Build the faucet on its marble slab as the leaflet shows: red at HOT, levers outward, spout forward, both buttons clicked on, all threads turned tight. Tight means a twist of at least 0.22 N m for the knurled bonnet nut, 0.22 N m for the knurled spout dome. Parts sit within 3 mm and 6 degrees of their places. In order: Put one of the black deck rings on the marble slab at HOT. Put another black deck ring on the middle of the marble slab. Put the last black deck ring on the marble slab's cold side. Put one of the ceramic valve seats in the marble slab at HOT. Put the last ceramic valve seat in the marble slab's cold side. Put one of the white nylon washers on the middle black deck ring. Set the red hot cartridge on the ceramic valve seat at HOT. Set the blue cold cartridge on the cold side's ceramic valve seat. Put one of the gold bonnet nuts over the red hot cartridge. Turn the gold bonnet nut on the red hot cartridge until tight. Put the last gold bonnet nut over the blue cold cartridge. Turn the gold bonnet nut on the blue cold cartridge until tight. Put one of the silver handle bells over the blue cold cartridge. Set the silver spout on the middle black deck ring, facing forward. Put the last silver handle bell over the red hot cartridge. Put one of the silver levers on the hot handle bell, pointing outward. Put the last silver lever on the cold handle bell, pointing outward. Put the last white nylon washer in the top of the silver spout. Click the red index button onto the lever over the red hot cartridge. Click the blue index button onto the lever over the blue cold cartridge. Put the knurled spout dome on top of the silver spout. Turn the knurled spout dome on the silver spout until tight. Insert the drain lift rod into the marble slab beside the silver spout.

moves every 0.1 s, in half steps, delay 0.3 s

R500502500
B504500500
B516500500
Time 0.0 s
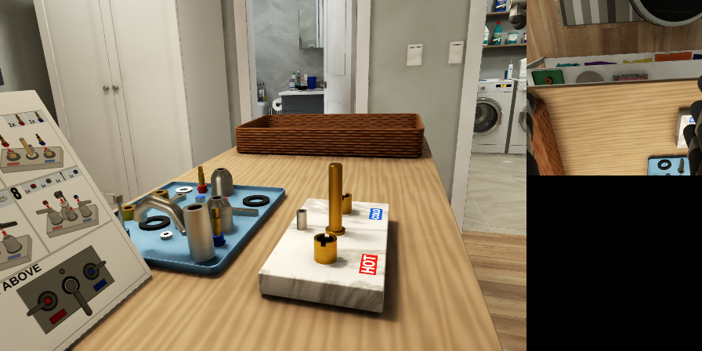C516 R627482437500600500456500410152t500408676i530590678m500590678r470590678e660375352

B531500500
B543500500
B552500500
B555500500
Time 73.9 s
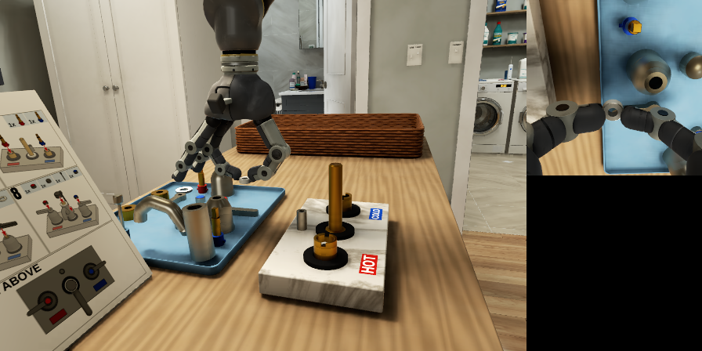C516 R493545402497600501408497538013t500480658i530613666m500516660r470613666e572414385

R600504489
R581508490
R562516493
R542520497
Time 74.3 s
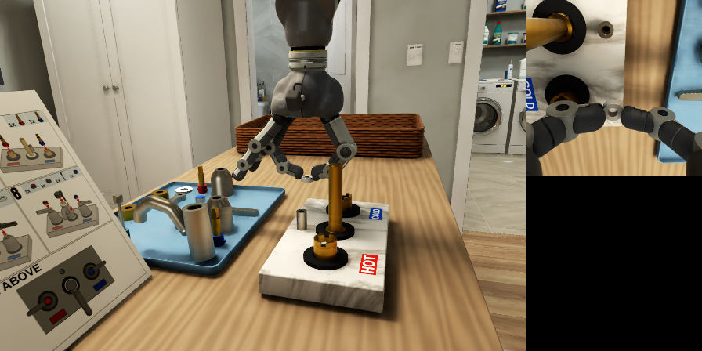C516 R519545400497600502407497538013t500480658i530613666m500516660r470613666e588403379

R524516498
R510508496500500498500
R504502497
hold
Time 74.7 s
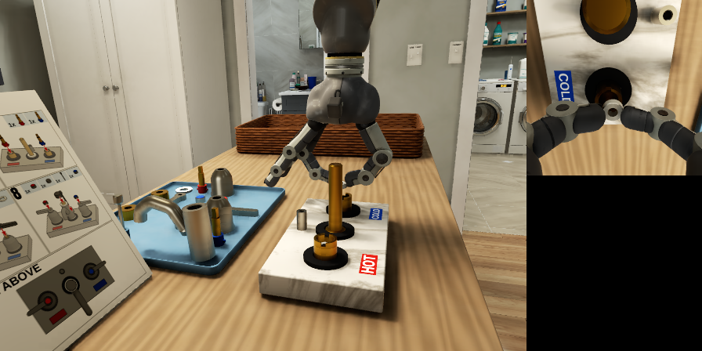C516 R531548399498600501407498538013t500480658i530613666m500516660r470613666e594400376

hold
hold
R502506498
R502510498
R504510499
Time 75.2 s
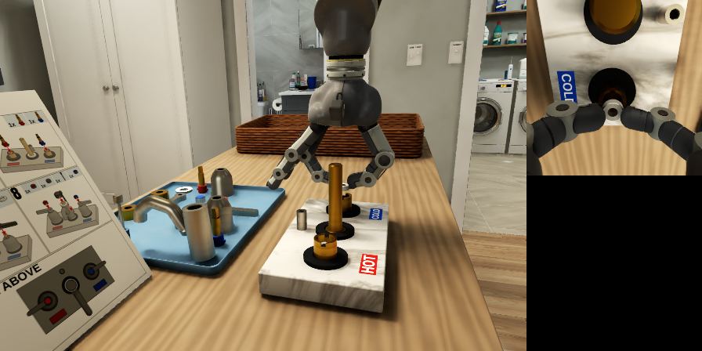C516 R532549399499600501407498538013t500480658i530613666m500516660r470613666e594401376

R504508499
R502506498
R502504498
hold
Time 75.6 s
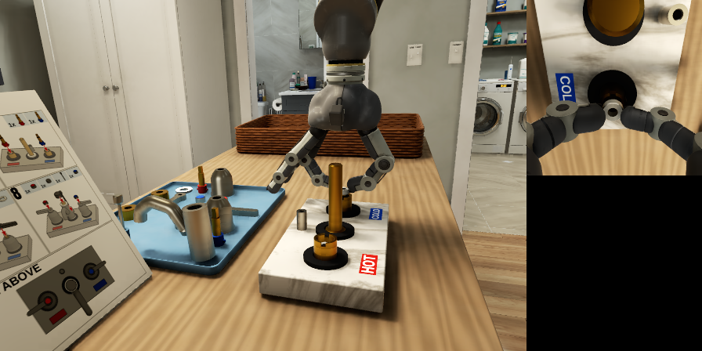C516 R532551399499600501407499538013t500480658i530613666m500516660r470613666e593401377

R504502499
R502504500
R502504498
hold
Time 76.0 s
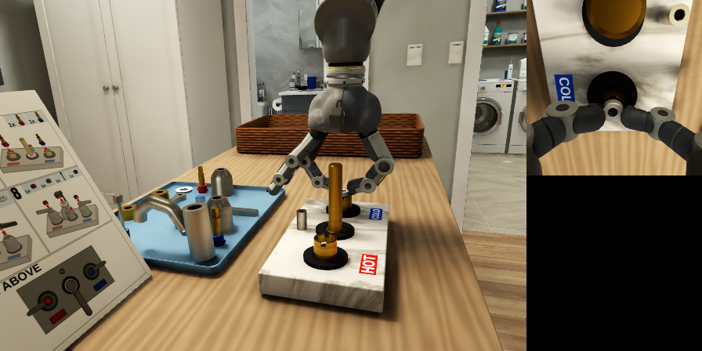C516 R532551398499600501407498538013t500480658i530613666m500516660r470613666e592402378

R504502497
R502502500
hold
hold
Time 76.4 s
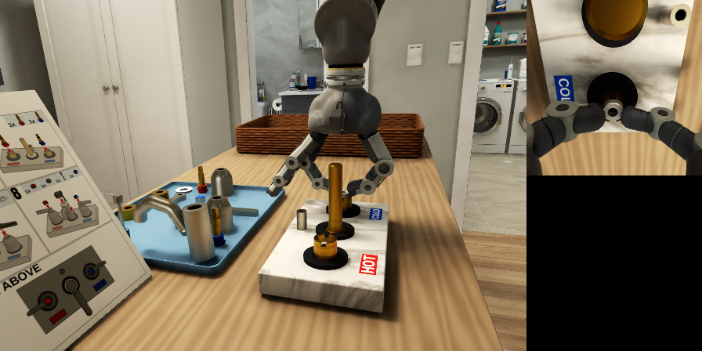C516 R532552398499600501407498538013t500480658i530613666m500516660r470613666e592402378

hold
Rt500501500m500499500
Rt500501500m500499500
Rt500498500m500502500
Rt500497500m500503500
Rt500495500i500501499m500506500r500501499
